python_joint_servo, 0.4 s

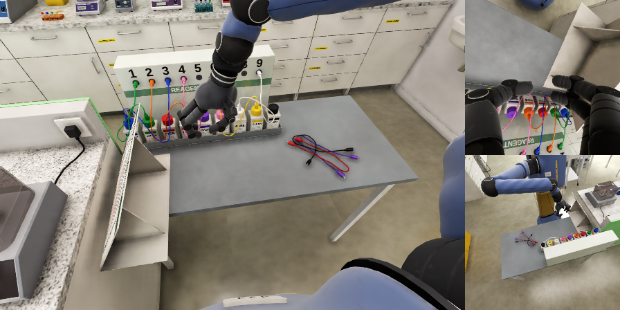R joints 111 43 -104 130 -61 9 78, 605 -60 1052, 7 33 -94, -22 92 31, 30, tips 0 -27 159, 15 25 160, -15 25 160. Torso joints 696. Base. Camera 131 -25 1507, 62 -16 -77, -25 -97 0
arm.servo_j([1.940, 0.745, -1.817, 2.265, -1.059, 0.151, 1.354])
arm.gripper.move(0.030)
arm.move_thumb(0.000, -0.027, 0.159)
arm.move_index(0.015, 0.025, 0.160)
arm.move_middle(-0.015, 0.025, 0.160)
torso.move(0.696)
base.move(0.000, 0.000, 0.000)

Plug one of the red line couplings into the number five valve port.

arm.servo_j([1.944, 0.832, -1.899, 2.229, -1.140, 0.143, 1.036])
torso.move(0.695)
